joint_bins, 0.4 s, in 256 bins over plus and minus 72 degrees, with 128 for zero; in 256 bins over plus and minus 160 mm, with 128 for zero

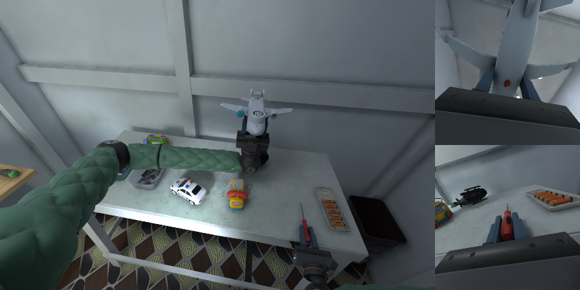R joints 49 61 -117 131 -62 -92 -65, 505 -265 17, 100 -2 0, -2 -100 0, 22. L joints 66 27 -92 106 -114 -96 100, 650 -29 397, 0 0 100, 0 100 0, 51. Torso joints 665. Base. Head 9 39. Camera 146 11 684, 76 13 -64, 16 -99 0

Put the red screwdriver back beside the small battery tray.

128 128 128 127 128 128 128 1 128 128 128 128 128 128 128 96 128 128 128 128 128 128
